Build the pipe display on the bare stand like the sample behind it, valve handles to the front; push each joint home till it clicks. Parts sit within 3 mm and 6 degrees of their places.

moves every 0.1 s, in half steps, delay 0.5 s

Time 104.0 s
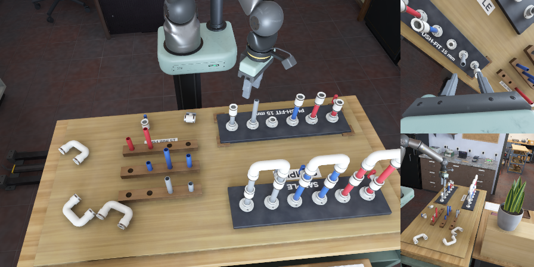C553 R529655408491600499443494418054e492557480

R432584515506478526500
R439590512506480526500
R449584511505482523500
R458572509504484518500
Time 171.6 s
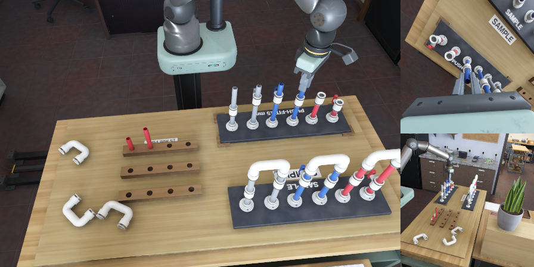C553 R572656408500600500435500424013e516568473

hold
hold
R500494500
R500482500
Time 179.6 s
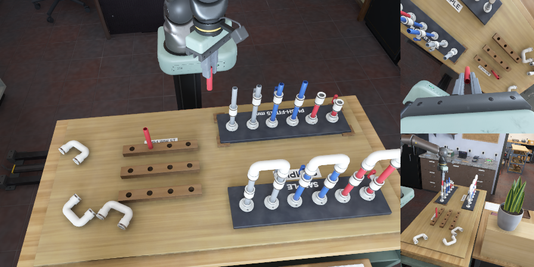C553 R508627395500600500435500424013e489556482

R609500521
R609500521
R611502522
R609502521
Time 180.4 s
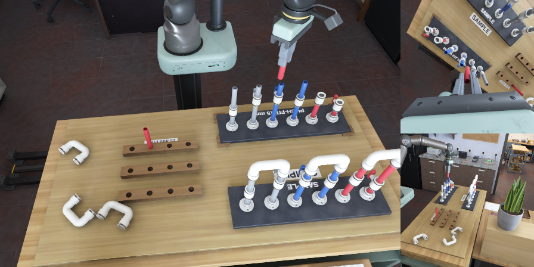C553 R557628404500600501435500424013e505561477

R553572511
R537570507
R523558504
R510536503
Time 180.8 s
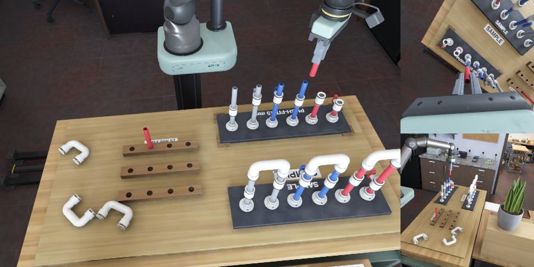C553 R579632407500600501435500424013e517568473

R502520501
R498508499
hold
hold
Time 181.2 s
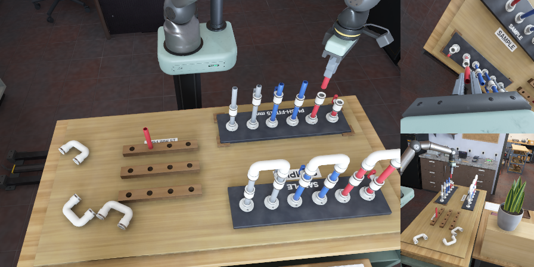C553 R588647409500600500435500424013e524573471

hold
hold
R500506500
R500512500498500499500
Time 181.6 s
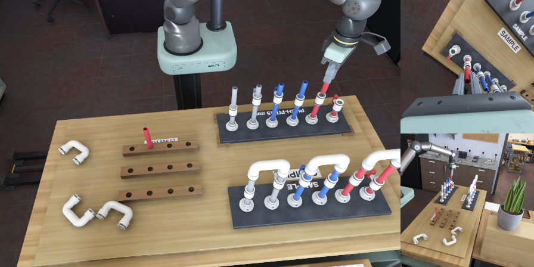C553 R588650409500600500435500424013e524573471

R500518500
R499520502
R500528500
R500532500
R500534500
R500536500
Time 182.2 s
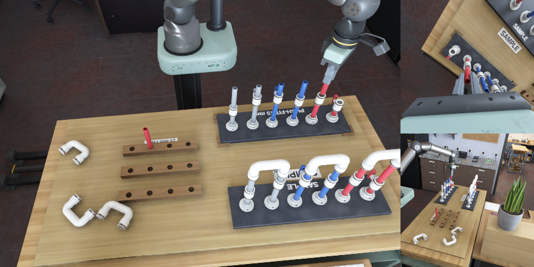C553 R588651409501600500435500424013e524573471

R501540498
hold
hold
R500516500
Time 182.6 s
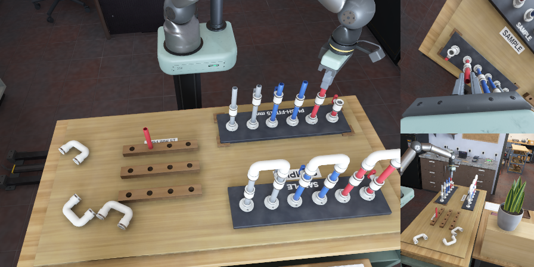C553 R588656409501600499435500424013e525574470

R500498500
R500494500
hold
hold
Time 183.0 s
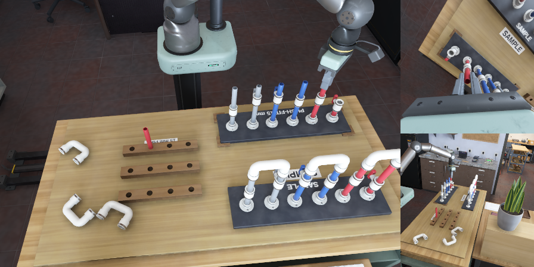C553 R588656409501600499435500424013e525574470

R500494500502500501512
hold
hold
hold
R499496502
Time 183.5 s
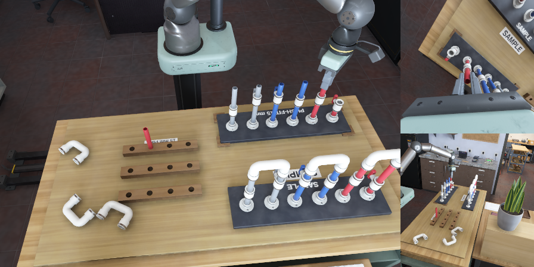C553 R588656409501600499435500424013e525574470

R499484502
R496464500
R488444498
R470436493500500500505
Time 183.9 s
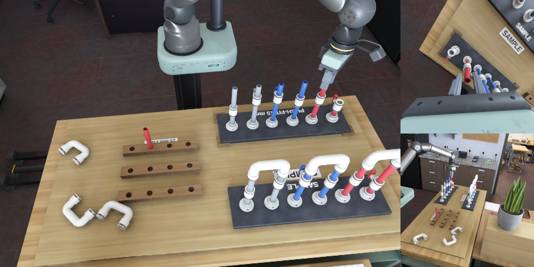C553 R588655409501600500435500424025e525574470

R447444489
R425460484
R406478480
R396492477
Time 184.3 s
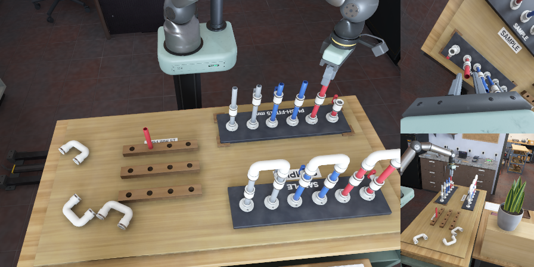C553 R587647409501600500435500424025e523572471

R393500478
R392500480
R392500477
R392500477
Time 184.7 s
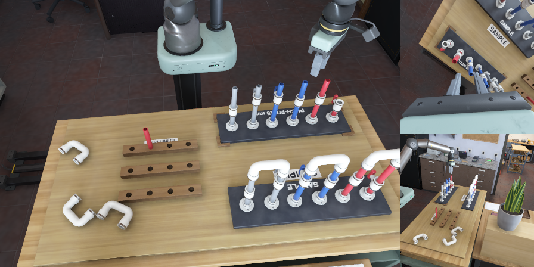C553 R571638406501600500435500424030e513566474

R392500477
R393500478
R392500477e474492511
R392500477
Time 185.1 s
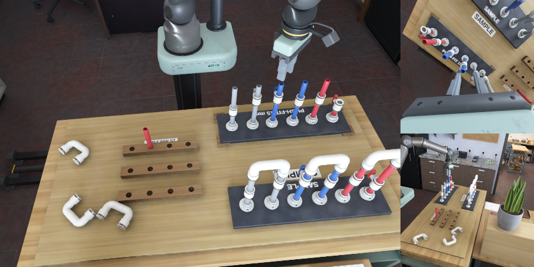C553 R551638402501600500435501424030e504561476

R393500478
R392500477
R393500478
R392500480
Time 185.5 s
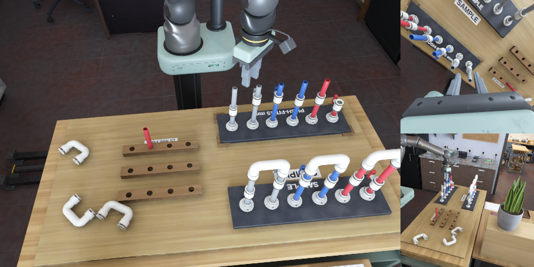C553 R523638397501600500435501424030e494558480

R391500479
R393504478
R398510478
R407526479
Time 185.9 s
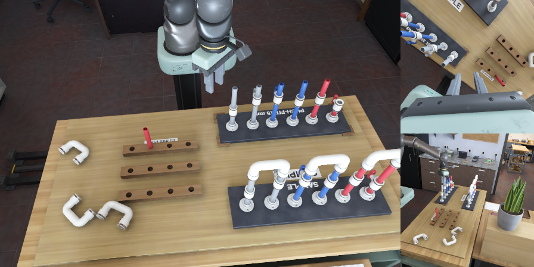C553 R500638392501600500435501424030e488557479

R418548483499502502500
R431568485
R440582488
R453582490
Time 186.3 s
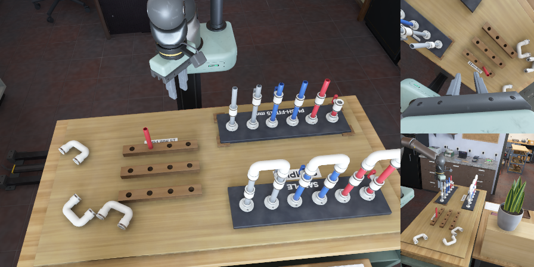C553 R476639388501600500435501424030e483558475

R465572492
R478552495
R488532498
R497516501
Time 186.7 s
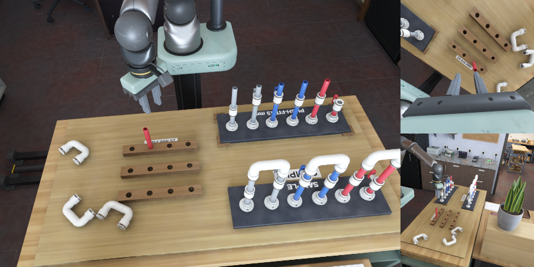C553 R460653385500600500435500424030e480562467

hold
hold
hold
hold
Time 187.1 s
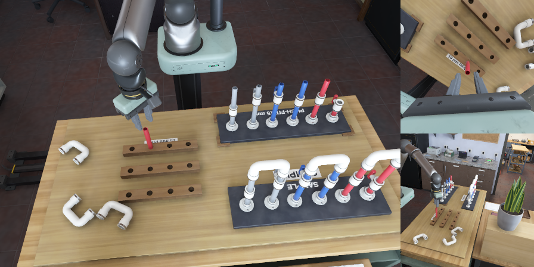C553 R455665384500600500435500424030e478565460

hold
R498508499
R498520499e507506488
R500534500
R502540501500498500500
R499534502
R500522500
